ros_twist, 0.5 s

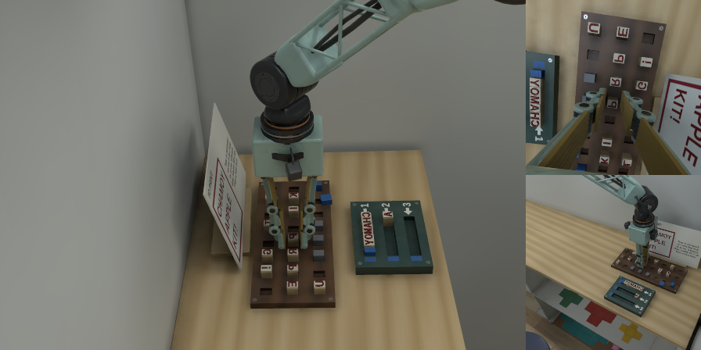R 593 691 927, -1 0 -100, 0 100 0, 29. Base. Camera -440 648 1850, 80 7 -60, 4 -100 -6

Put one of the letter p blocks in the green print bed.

twist: {linear: {x: 0.001, y: 0.000, z: 0.008}, angular: {x: 0.00, y: 0.00, z: 0.00}}
gripper: {position: 0.011}
cmd_vel: {linear: {x: 0.000, y: 0.000}, angular: {z: 0.000}}
